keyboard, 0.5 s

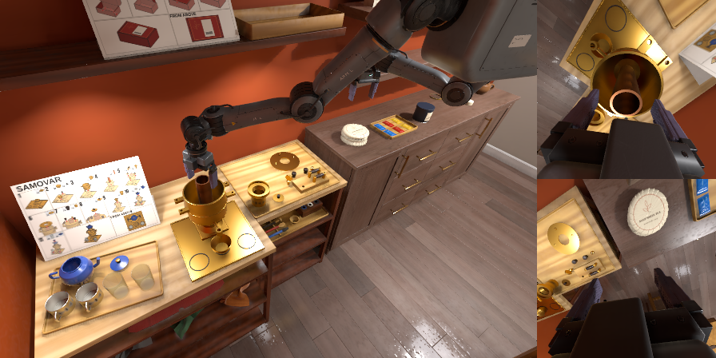R 444 559 1201, 0 100 0, 96 0 28, 94. L -222 678 740, 0 100 0, -88 0 47, 94. Base. Camera 1732, 2 67 74, 100 -3 0

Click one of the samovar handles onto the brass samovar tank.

L> d35 r32 w20 e9
